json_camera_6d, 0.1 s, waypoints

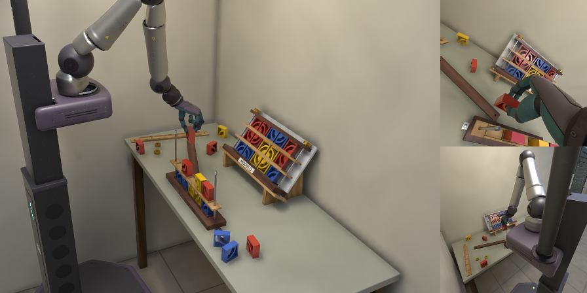R -117 -70 1757, -1 89 46, 94 -15 31, 18, tips 15 31 124, 24 64 125, 6 64 125, -10 42 56, -22 42 51. Base. Camera 960, 4 -89 -45
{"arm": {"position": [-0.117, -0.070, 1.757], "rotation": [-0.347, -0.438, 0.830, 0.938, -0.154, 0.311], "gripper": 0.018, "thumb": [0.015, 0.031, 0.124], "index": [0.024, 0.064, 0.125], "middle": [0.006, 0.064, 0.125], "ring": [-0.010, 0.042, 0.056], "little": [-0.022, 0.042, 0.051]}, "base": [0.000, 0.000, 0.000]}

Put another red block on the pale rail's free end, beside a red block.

{"arm": {"position": [-0.134, -0.044, 1.713], "rotation": [-0.425, -0.425, 0.799, 0.905, -0.190, 0.381], "gripper": 0.004, "thumb": [0.016, 0.040, 0.122], "index": [0.022, 0.059, 0.123], "middle": [0.006, 0.060, 0.124], "ring": [-0.010, 0.041, 0.057], "little": [-0.021, 0.042, 0.052]}, "base": [0.000, -0.001, 0.001]}
